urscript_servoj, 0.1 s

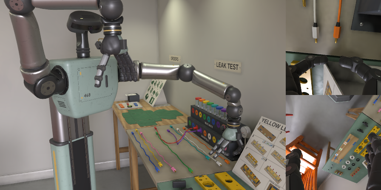R joints 160 22 -130 100 -77 61 62, 456 -165 510, 0 0 -100, 0 100 0, 126, tips 0 -75 145, 23 74 147, 0 74 147, -23 74 147. L joints 89 42 -113 55 -70 16 -19, 614 436 59, -3 -5 -100, 56 82 -6, 19, tips 0 19 129, 23 -101 131, 0 -17 130, -23 -103 129. Torso joints 765. Base. Camera 1112 -753 628, -66 73 -20, 75 66 -4
servoj([2.8004, 0.3763, -2.2702, 1.7520, -1.3448, 1.0560, 1.0782]) # right
rq_move(0) # right
set_thumb([0.000, -0.075, 0.145]) # right
set_index([0.023, 0.074, 0.147]) # right
set_middle([0.000, 0.074, 0.147]) # right
set_ring([-0.023, 0.074, 0.147]) # right
servoj([1.5467, 0.7401, -1.9783, 0.9618, -1.2144, 0.2762, -0.3340]) # left
rq_move(217) # left
set_thumb([0.000, 0.019, 0.129]) # left
set_index([0.023, -0.101, 0.131]) # left
set_middle([0.000, -0.017, 0.130]) # left
set_ring([-0.023, -0.103, 0.129]) # left
set_torso([0.765])
set_base([0.000, 0.000, 0.0000])

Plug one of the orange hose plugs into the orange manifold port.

servoj([1.5398, 0.7369, -1.9825, 0.9481, -1.2165, 0.2865, -0.3437]) # left
rq_move(224) # left
set_thumb([0.000, 0.016, 0.129]) # left
set_index([0.023, -0.103, 0.128]) # left
set_middle([0.000, -0.014, 0.130]) # left
set_base([0.000, 0.000, -0.0003])
